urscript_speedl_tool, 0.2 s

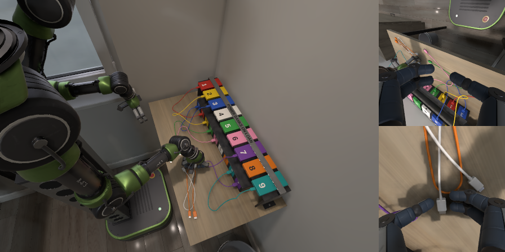R 38 910 376, 1 100 0, -99 1 17, 25, tips 0 -22 129, 12 20 129, -12 20 130. L -226 759 569, 40 82 -41, -27 54 80, 25, tips 0 22 129, 12 -21 131, -12 -21 131. Base. Camera 910, 1 82 58, 100 -1 0

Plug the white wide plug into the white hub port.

speedl(in_tool([0.000, 0.000, 0.000, 0.00, 0.00, 0.00]), a=5) # right
rq_move(217) # right
set_thumb([0.000, 0.010, 0.002]) # right
set_index([0.000, 0.005, 0.002]) # right
set_middle([0.000, -0.012, 0.000]) # right
speedl(in_tool([0.000, 0.000, 0.000, 0.00, 0.00, 0.00]), a=5) # left
rq_move(204) # left
set_thumb([0.000, 0.000, 0.000]) # left
set_index([0.000, 0.000, 0.000]) # left
set_middle([0.000, 0.000, 0.000]) # left
set_base([0.000, 0.000, 0.00])
